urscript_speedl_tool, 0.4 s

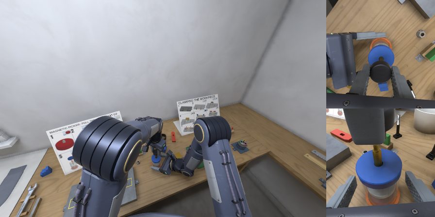R -42 689 371, -77 50 40, 45 -1 89, 82. L -42 584 371, 0 100 0, -84 0 54, 34. Base. Camera 749, 0 58 81, 100 0 0

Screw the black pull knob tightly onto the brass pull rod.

speedl(in_tool([0.000, 0.001, -0.001, 0.00, 0.00, 0.00]), a=5) # right
rq_move(137) # right
speedl(in_tool([0.000, 0.000, 0.000, 0.00, 0.00, 0.00]), a=5) # left
rq_move(254) # left
set_base([0.000, 0.000, 0.000])
